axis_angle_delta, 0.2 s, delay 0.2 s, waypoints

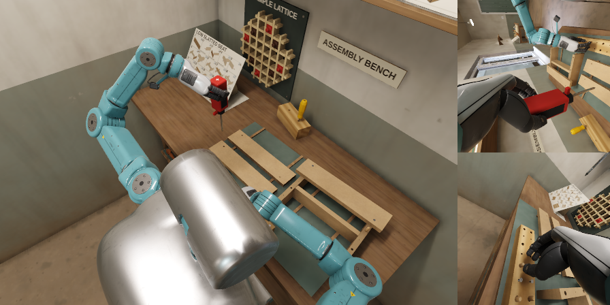R 330 153 92, 0 0 -100, 37 93 0, 17, tips 15 31 124, 24 63 125, 6 63 125. L 379 382 451, 79 5 -62, -7 100 0, 36, tips 16 -21 124, 24 -72 126, 6 -71 125. Base. Camera -1 -179 959, 38 51 -77, 80 -60 0

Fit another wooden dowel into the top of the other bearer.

right position: 0.0 0.0 -2.8; rotation: -0.84 0.45 -0.30 0.1; gripper: 1.7; thumb: 0.0 0.0 0.0; index: 0.0 0.0 0.0; middle: 0.0 0.0 0.0
left position: -0.1 -0.1 0.1; gripper: 2.0; thumb: 0.5 -3.5 -1.3; index: -0.2 2.0 -0.6; middle: -0.1 1.8 -0.7
base: 0.0 0.0 0.0
